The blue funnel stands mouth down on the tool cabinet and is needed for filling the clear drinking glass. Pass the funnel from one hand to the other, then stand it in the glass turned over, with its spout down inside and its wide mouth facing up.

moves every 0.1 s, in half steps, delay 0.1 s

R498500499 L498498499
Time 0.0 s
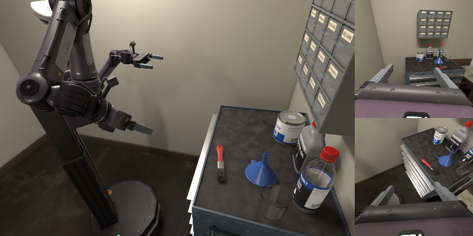C535 R462593373553573543570491429110e424506408 L466590516590507457456509410110e348633556

R500500490497502500500e495500503
R503498477492504504500e485498506
R510496449482506509500e498500512
R519496420472510516500e526506516
R528496396460514524500e555514524 L498500499
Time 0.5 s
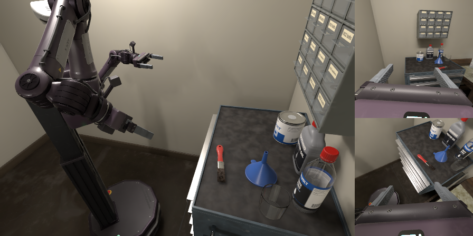C535 R464592365550580534568488428110e423506409 L466590516590507457456509410110e348633556

R536492377450516529500e587528532
R539490369444516534500
R540488372439514540500
R539484382436510543500
R540482394437508546500
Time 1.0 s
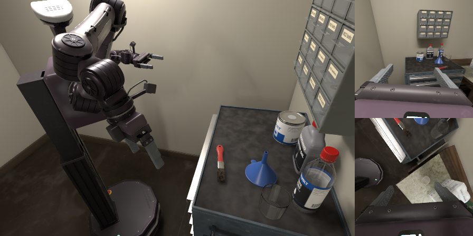C535 R475590332522596483565473429110e446515417 L467590516590507457456509410110e348633556

R539480408438506548500
R539478421438502548500
R539476433440498549500e575618541
R540474445440494552500e563628536
R541474456440490552500
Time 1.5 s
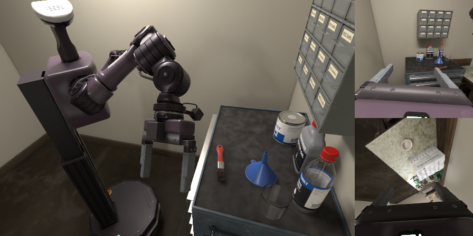C535 R488583308478566428580470448110e474549430 L467590516590507457456509410110e348633556

R544474469443488551500
R546474478444486553500
R547474487444482553500
R549476496447480552500
R550478505447478552500
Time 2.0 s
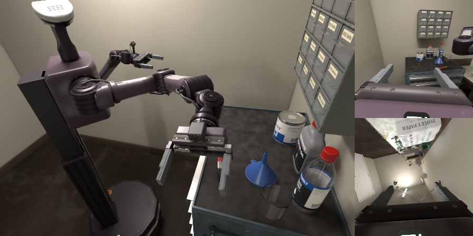C535 R500577303471513405595491470110e480582434 L467590516590507457456509410110e348633556

R552478512447476552500e462640492
R556482520450474552500
R557484528451472553500
R556490533451470553500
R557492538453470552500
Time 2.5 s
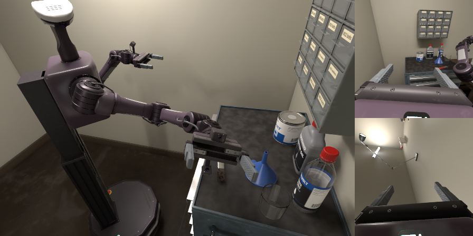C535 R518573309508455411593535491110e465626428 L467590516590507457456509410110e348633556

R557496544453468552500e430590450
R558502550454466553500e427578443
R557506554454466553500e429566432
R554508557454464553500e434554420
R554514560456464551460
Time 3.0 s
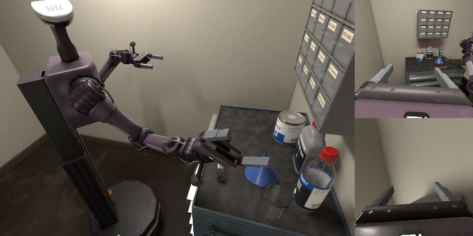C535 R533574322555440442571571493110e449644416 L467590516590507457456509410110e348633556

R550518562456464551460
R549522563456464551460
R546526563456464551500
R545532565454464553460e481480384
R541534564454466553460
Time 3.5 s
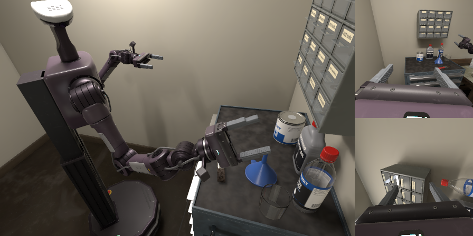C535 R549582341594468494530591472070e434648382 L466590515590507457456509410110e348633556

R536538563454468553500
R535542562454468553500
R532544559453470552500
R527548556451472553500
R524554553451474553500
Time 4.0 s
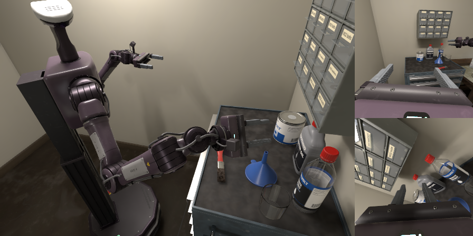C535 R559594356596517524501580440044e437634357 L467590515590507457456509410110e348633556

R519552544452480549500
R515546533456486541500
R511540527461488538500
R505532519470490530500
R502522510476496519500e508390481
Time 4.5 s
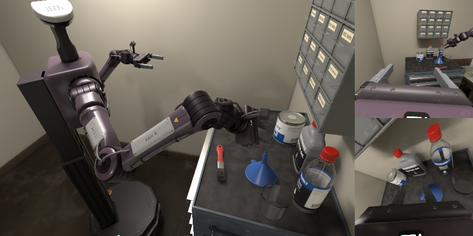C535 R564608366574564520485546412044e448601341 L467590516590507457456509410110e348633556

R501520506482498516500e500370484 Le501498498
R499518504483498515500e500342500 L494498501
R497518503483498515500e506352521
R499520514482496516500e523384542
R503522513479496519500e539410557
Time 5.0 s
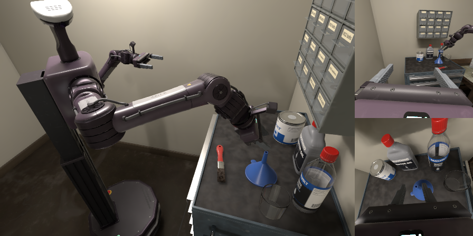C535 R565614367563578509481526405044e449565340 L466590515590507457456509410110e348633556

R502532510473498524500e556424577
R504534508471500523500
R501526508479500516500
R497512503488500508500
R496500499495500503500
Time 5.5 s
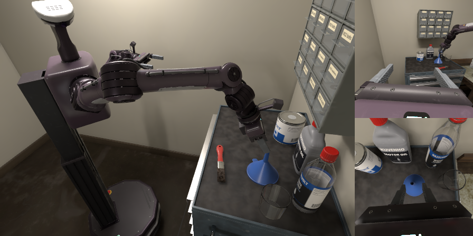C535 R567623370547588491479501402044e461548358 L467590516590507457456509410110e348633556

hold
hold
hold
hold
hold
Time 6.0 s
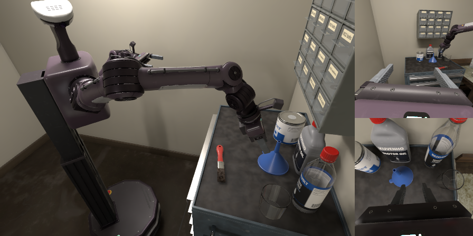C535 R567623369546588490479500402044e462547359 L467590515590507457456509410110e348633556

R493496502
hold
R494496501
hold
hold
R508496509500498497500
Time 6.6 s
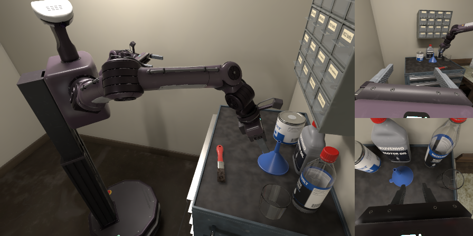C535 R566622369546588490479500402044e462547359 L467590515590507457456509410110e348633556

R525494520501496496500
R543494535499494494500
R560498546499492492493
R561512545499492492500
R555528534498492493500
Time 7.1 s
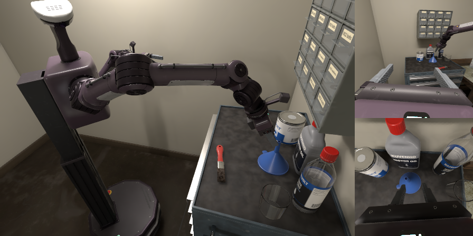C535 R578622378551586492484501401044e468547367 L467590516590507457456509410110e348633556

R539546516499496494500
R524556502
R517550498501500498493
R513540497
R507526498
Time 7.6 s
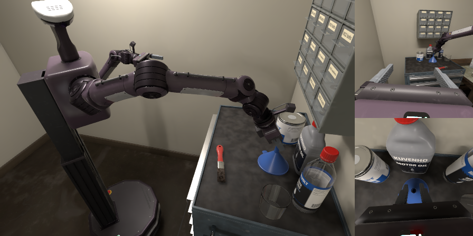C535 R588637380553584493487501401030e478557377 L467590515590507457456509410110e348633556

R503514500
R499504502
hold
hold
R497498500498500499493
R497498500
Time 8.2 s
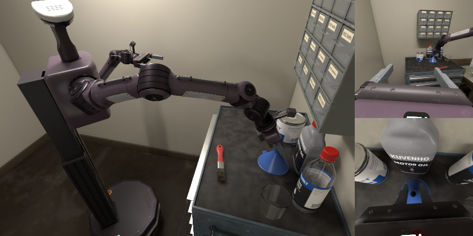C535 R589639380553584493487501401030e478558377 L466590516590507457456509410110e348633556

hold
hold
R494496501500500500493
hold
R497496500500500500493
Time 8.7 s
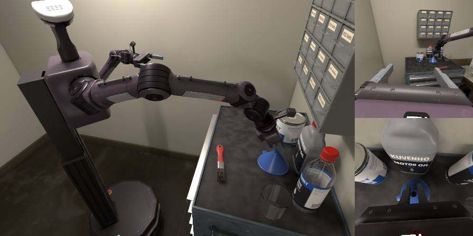C535 R589639380554584493487500401017e478558377 L467590516590507457456509410110e348633556

hold
R496498502
hold
hold
hold
hold
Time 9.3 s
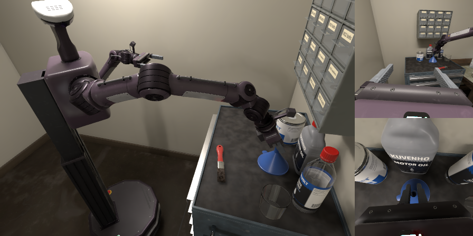C535 R589639380554584493487500401016e478558378 L467590516590507457456509410110e348633556

R492482501
R483466505
R471452513507498498500
R458448523514496499500
R451458538523494498500
R448474551528494497500
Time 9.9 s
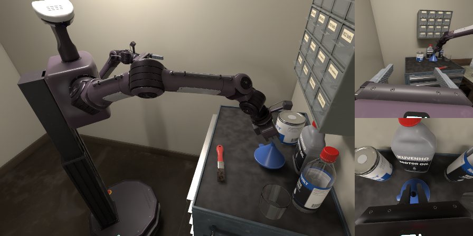C535 R583629384555584500489508401016e471551367 L466590516590507457456509410110e348633556

R446484560532492495500e460520432
R445486561535490495500
R445486561535490495500
R445484561535492495500
R442484561537492496500
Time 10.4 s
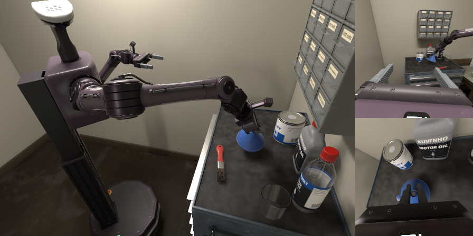C535 R568626401557576530498538408016e458560348 L467590515590507457456509410110e348633556

R442484561537490496500
R444484560535490495500
R444484560535490495500
R444482560535490495500
R442482559535492495500e464586484 L498500499
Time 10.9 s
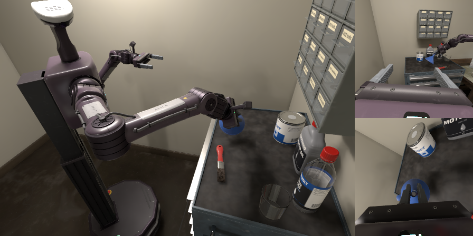C535 R553622417556559558507567426016e448583338 L467590515590507457456509410110e348633556

R442482559535492495500 L503502490498504499500
R440482557535490495500 L512508479497510500500
R443480557536490493500 L527514457496518499500
R443482557535490495500 L541520440494524498500
R442482556535490495500 L546526431493528499500
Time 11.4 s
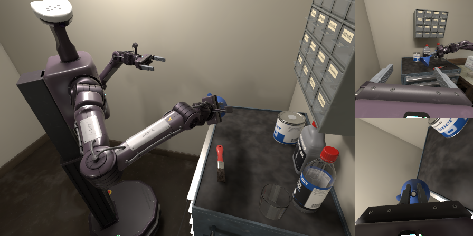C535 R538617433553532578516587453016e438604337 L471592508585506448447507415110e356635556

R442480556535492495500e468552510 L547530427494530501460e578518483
R440480554535492495500 L542538429494528501460
R441480553535490495500 L540546435493526499460
R443480551535490495500 L535550441493524499500
R448482548532492495500 L530548450494520501500
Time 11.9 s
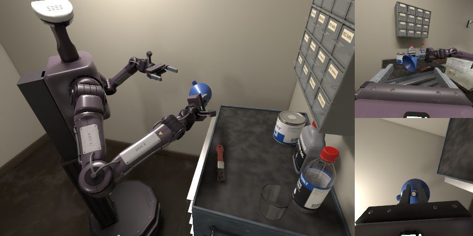C535 R523612448547502588523596486016e429619342 L485603489568502427427502432105e374639550

R460486537524494496500 L522536464497514500460
R471490523515496497500 L513524477497510500460
R484494510507498498500 L503510490500504500465
L498502499500500500500
R497498500 L496498502500500500500
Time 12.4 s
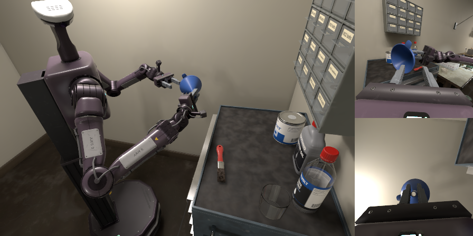C535 R516610456543486589525597503016e426625345 L490611481561500420420500439034e379639547

hold
hold
hold
L495498503
L495496503
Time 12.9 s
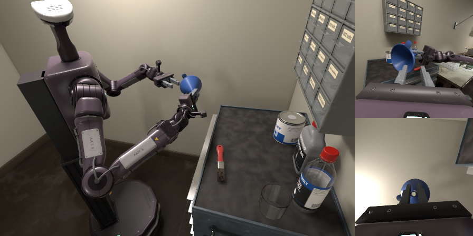C535 R516610456543486589525597503016e426625345 L490611481561500420420500439034e379639548

hold
L496498502
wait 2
L505498491500500500493
L513498477
L525498463500498500500
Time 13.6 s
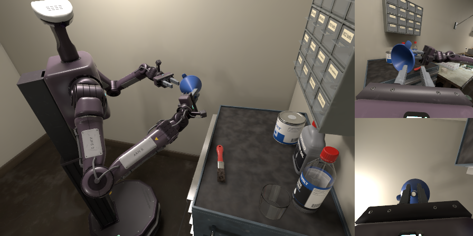C535 R516610456543486589525597503016e426625345 L490610480560500420420500440034e381639547

L532498454
L531498456500498500496e541506469
L526498462
L516498474
R494498501 L509498486
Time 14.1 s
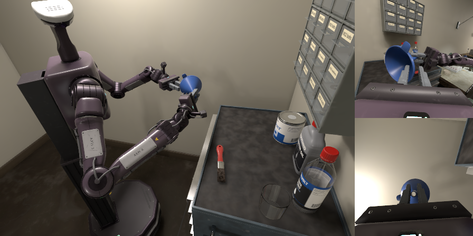C535 R516610455543486589525597503016e426625345 L499610469561500421421500439024e390640540

L501500496
hold
L497498500498500499493
hold
hold
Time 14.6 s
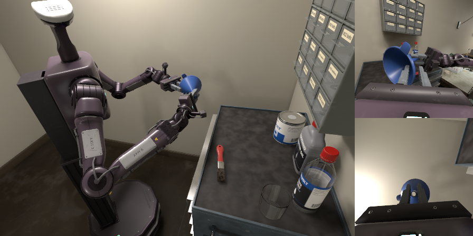C535 R516610455543486589525597503016e426625345 L500610468562500421421500438024e390640540

hold
L496498502500500500493
hold
L496498502500500500497
hold
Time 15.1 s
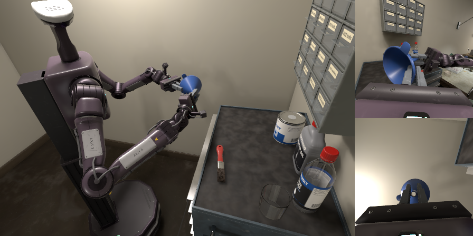C535 R516610455543486589525597503016e426625345 L500611468561500421421500439010e390640540

L497498500500500500497
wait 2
R497498500501500498514
hold
R497498500500500500500
hold
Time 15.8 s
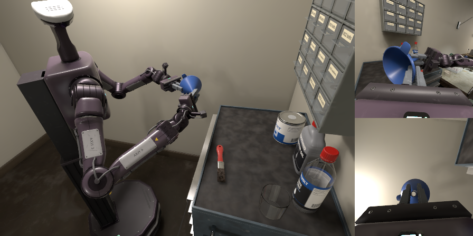C535 R516610455543486589525597503016e426625345 L500611467561500421421500439008e390640540

R496498502
L496498502
R492498494500500500540
R487500481500500500540
R482506462498502499540
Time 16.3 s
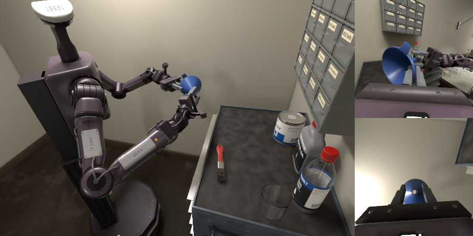C535 R515610454543486589525597503051e426625345 L500611468561500421421500439008e390640540

R481510441494504498540
R489514431487510497533
R506518433478516498500
R517520434474520497500 L498498499504502498500
R525522435473522496500 L500496497510504498500
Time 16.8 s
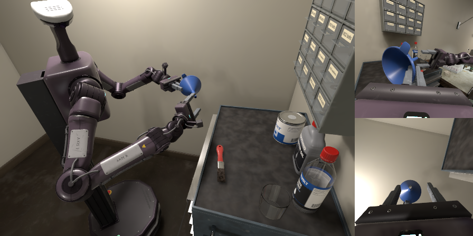C535 R514614437551496586526596488070e413619339 L500610467561500421421500439008e390640540

R527522435471524497500 L499492494518506497500
R526520433471524497500 L500490490527510496500
R523520434473524496500 L500490487533512494500
R523520434473524496500e484496500 L500490487536512493500
R523520434471522497500e488506506 L500490487535512495500
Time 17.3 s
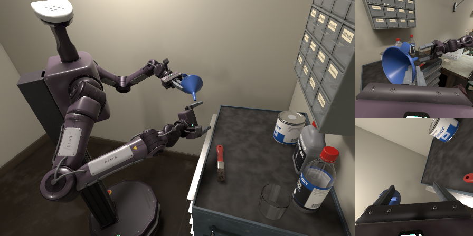C535 R522621418569516570523588458104e406615337 L501609464555516418416517448008e399632544

R524520432471522497500e491518511 L502488488535512495500
R524518432471524497500e494518511 L500488490533512494500
R523518431471524497500 L499488489533512494500
R523518431471524497500 L499488489536512493500
R524518429471524497500 L500488490536512493500
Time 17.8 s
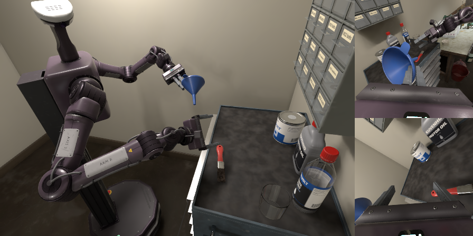C535 R530627397584531544512570429104e402617339 L502606461546543423413538469008e414612547

R523518431473524496500e504504501 L502488488533512494500
R521516430473522496500e502520510 L503488490533512494500e539424490
R521516430471524497500e505516509 L502486491536512493500e532408495
R520516431471524497500e510502500 L501486493536512493500e528398494
R520514431470524496500 L499488492533512494500e524394489
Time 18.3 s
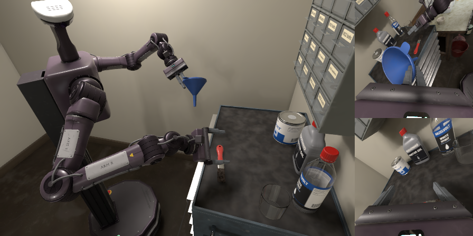C535 R536632379591537518497550413104e402619340 L503603458542563434413549492008e423595546

R520514428470524496500 L501486493533512494500e518394478
R520514431473522496500 L502486494533512494500e514400470
R518516430473522496500 L502486491533512494500e510402459
R518512430473524496500 L501486493535510495500e505402450
R518510430471524497500 L502484494536510493500e500406443
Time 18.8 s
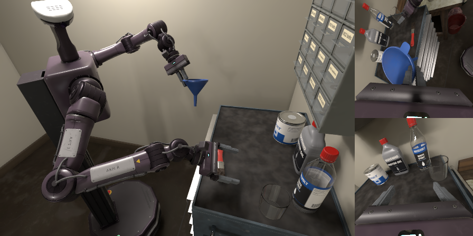C535 R543637359593534488479525405104e404617338 L505600456539579453416552519008e427567540

R520510431471524497500 L502484494535512492500e496416438
R517512434473522496500 L502484494533512494500e495428434
R513508446477518497500 L503486497527510496500e492444440
R508504462484514497500 L500490497518506497500e493462455
R504500480491508498500 L497494500511504496500e497480472
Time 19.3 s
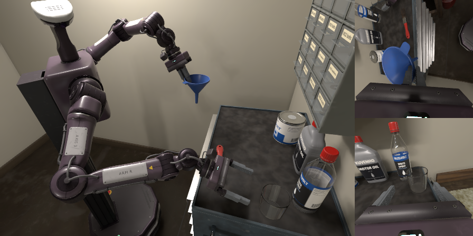C535 R548640342589526462460502408104e413613336 L507597454539588474422547542008e425545524

hold
R496496502 L495498503500500500500
hold
hold
hold
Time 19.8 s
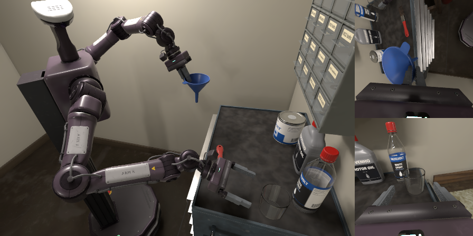C535 R549640340588525460458501409104e415611335 L506596454540589477423546544008e424542521

hold
L496500499
L496500499
L496498499
hold
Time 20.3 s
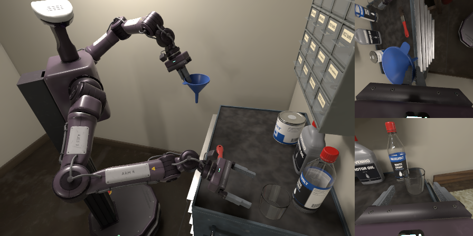C535 R549640340588525460458501409104e415611335 L506596453540589477423546544008e425543521

hold
R505502497498500499500
R516506490
R531514484
R542520480500500500491
R545518477
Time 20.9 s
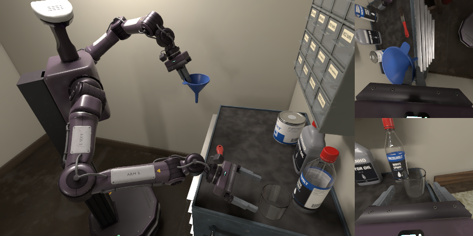C535 R554643337588524460458500409104e419611335 L506596453540589477423546544008e425542521

R545514477
R536510481
R530506486
R519504490
R511500493
